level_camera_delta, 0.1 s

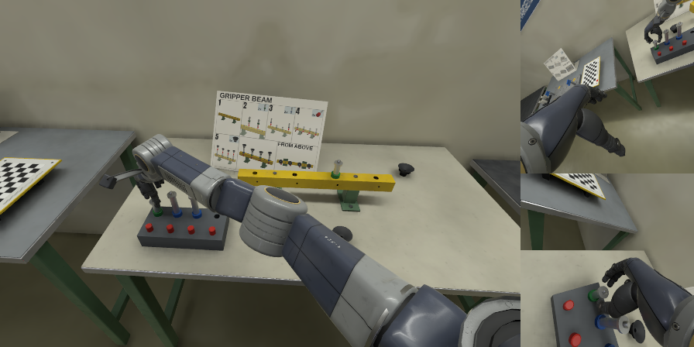R -310 513 513, 0 100 0, -67 1 74, 35, tips 15 21 125, 23 72 125, 7 69 126, -10 40 66, -21 39 59. L -517 275 64, 0 100 0, 29 0 -96, 96, tips 15 12 123, 21 -106 124, 4 -106 125, -13 -107 122, -28 -104 102. Base. Head -17 39. Camera 625, 0 63 78, 100 0 0

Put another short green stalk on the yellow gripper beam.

R500505500500500500491t500505500i500496501m500494500r500500500l500500500 L500500500500500500500 B500500500 E500500
